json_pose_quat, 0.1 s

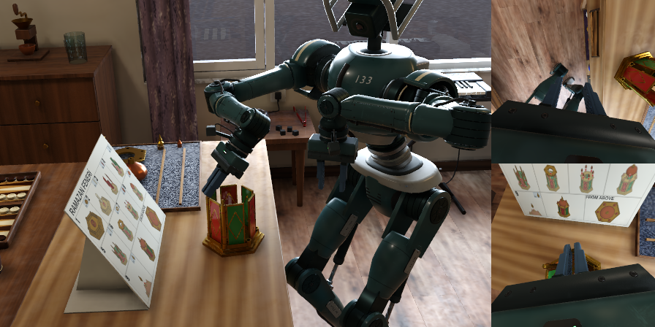R 556 -29 159, 63 -13 -77, -19 -98 1, 7. L 338 192 197, 0 0 -100, 60 -80 0, 40. Base. Camera 1232 1194 880, -49 -76 -42, -83 56 -3
{"right": {"position": [0.556, -0.029, 0.159], "rotation": [0.036, 0.936, -0.086, 0.338], "gripper": 0.007}, "left": {"position": [0.338, 0.192, 0.197], "rotation": [0.000, -0.949, -0.315, 0.001], "gripper": 0.040}, "base": [0.000, 0.000, 0.000]}

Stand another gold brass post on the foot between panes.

{"right": {"rotation": [0.036, 0.936, -0.086, 0.339], "gripper": 0.020}}
